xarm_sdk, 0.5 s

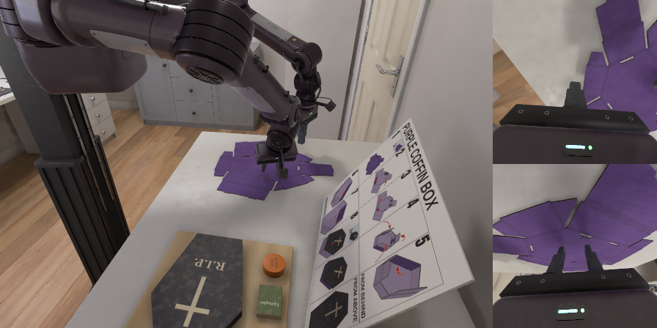R 479 2 831, -7 53 -85, -99 -13 0, 38. L 602 147 843, 0 0 -100, -66 -75 0, 0. Base. Camera 388 -748 1320, 2 84 -54, 100 -3 -2
right.set_servo_cartesian([479.3, 1.7, 831.3, 179.8, 32.2, -82.4])
right.set_gripper_position(294)
left.set_servo_cartesian([602.3, 147.4, 843.4, 180.0, 0.2, -41.4])
left.set_gripper_position(0)
base.move(0.0, 0.0, 0.0)

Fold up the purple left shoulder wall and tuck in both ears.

right.set_servo_cartesian([478.2, 0.6, 809.9, 180.1, 32.1, -82.4])
left.set_servo_cartesian([602.2, 147.4, 839.9, 180.1, 0.0, -41.4])
left.set_gripper_position(1)
